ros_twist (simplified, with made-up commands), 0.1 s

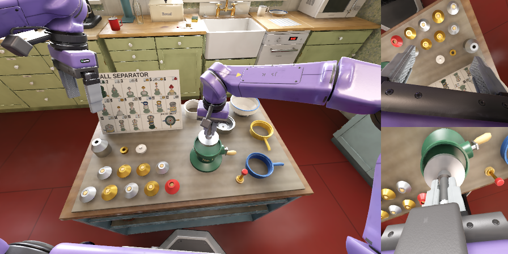R 481 -45 210, 0 0 -100, -10 -100 0, 16. L 420 301 389, -25 15 -96, 50 87 0, 94. Base. Camera 128 5 642, 65 4 -76, 6 -100 0

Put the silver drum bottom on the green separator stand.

right_twist: {linear: {x: -0.002, y: 0.000, z: -0.099}, angular: {x: 0.00, y: 0.00, z: 0.00}}
right_gripper: {position: 0.000}
left_twist: {linear: {x: 0.000, y: 0.000, z: 0.000}, angular: {x: 0.00, y: 0.00, z: 0.00}}
left_gripper: {position: 0.094}
cmd_vel: {linear: {x: 0.000, y: 0.000}, angular: {z: 0.00}}
